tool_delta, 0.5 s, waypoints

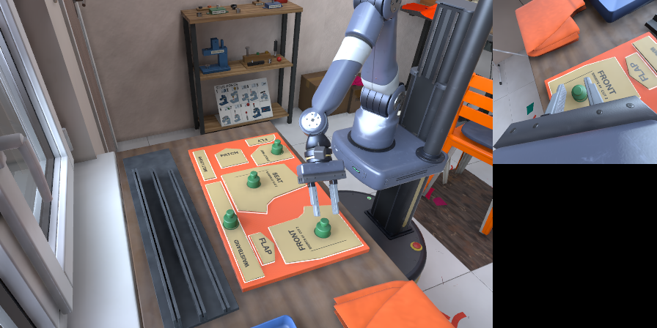R 196 618 617, 11 72 -68, -99 -1 -17, 38. Base. Camera 1450, 0 61 79, 100 0 0

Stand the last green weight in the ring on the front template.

R519494448500500500532 B500500500
